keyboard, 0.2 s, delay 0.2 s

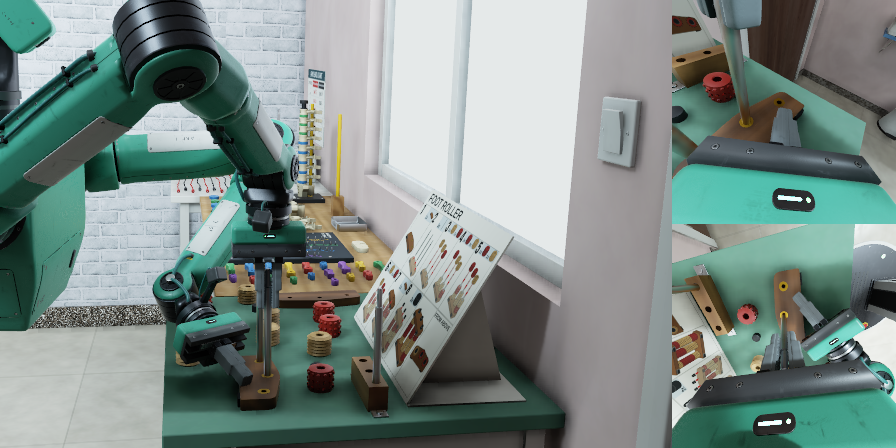R -94 379 1233, 1 100 0, -99 1 -15, 11. L -128 492 1197, 61 39 -69, -75 1 -66, 0. Camera 523, 1 20 98, 100 -3 0

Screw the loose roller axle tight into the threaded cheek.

R> d2 r2 x11
